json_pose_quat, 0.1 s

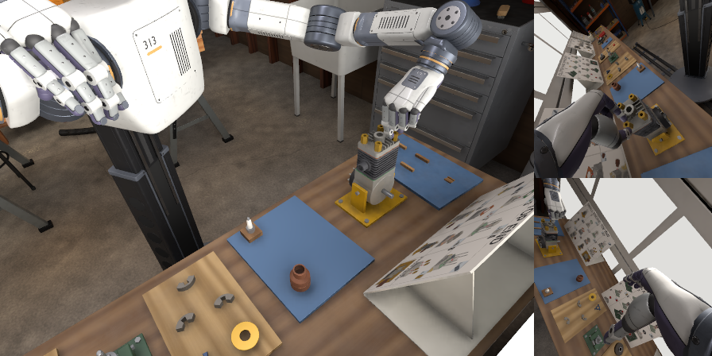R 293 -345 494, 0 0 -100, 100 0 0, 96, tips 15 -12 123, 21 106 124, 4 106 125, -13 107 122, -28 104 102. L 617 86 219, 0 0 -100, 53 85 0, 4, tips 15 -33 124, 16 -60 126, 7 -45 62, -10 -42 56, -22 -41 51. Base. Camera 659 -577 668, -37 65 -67, 91 41 -10
{"right": {"position": [0.293, -0.345, 0.494], "rotation": [0.000, 0.707, 0.707, 0.001], "gripper": 0.096, "thumb": [0.015, -0.012, 0.123], "index": [0.021, 0.106, 0.124], "middle": [0.004, 0.106, 0.125], "ring": [-0.013, 0.107, 0.122], "little": [-0.028, 0.104, 0.102]}, "left": {"position": [0.617, 0.086, 0.219], "rotation": [0.001, -0.276, -0.961, -0.002], "gripper": 0.004, "thumb": [0.015, -0.033, 0.124], "index": [0.016, -0.060, 0.126], "middle": [0.007, -0.045, 0.062], "ring": [-0.010, -0.042, 0.056], "little": [-0.022, -0.041, 0.051]}, "base": [0.000, 0.000, 0.000]}

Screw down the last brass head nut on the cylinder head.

{"right": {"position": [0.292, -0.344, 0.495]}, "left": {"position": [0.617, 0.088, 0.223], "rotation": [0.001, -0.071, -0.998, -0.002], "gripper": 0.008, "thumb": [0.015, -0.030, 0.124], "index": [0.015, -0.062, 0.126], "middle": [0.007, -0.044, 0.062]}}
